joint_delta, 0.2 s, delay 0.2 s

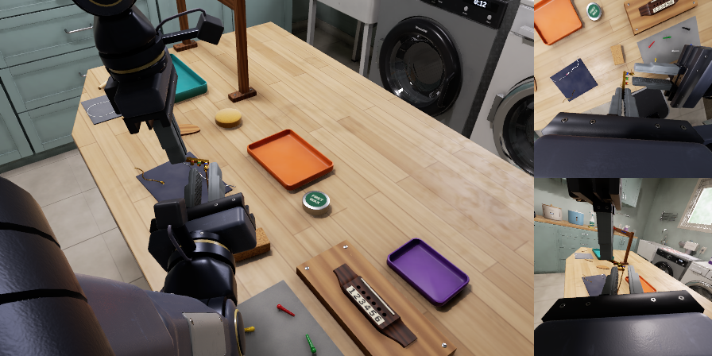R joints 3 47 5 112 116 60 -11, 540 13 216, 53 85 0, 81 -51 31, 17. L joints -44 37 -32 84 3 59 163, 525 56 239, 15 -9 -98, -53 -85 0, 4. Torso joints 518. Camera 357 -374 584, 44 61 -66, 80 -60 -1

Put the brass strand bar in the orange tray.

R498502502496503498500500 L500499500502500500499496
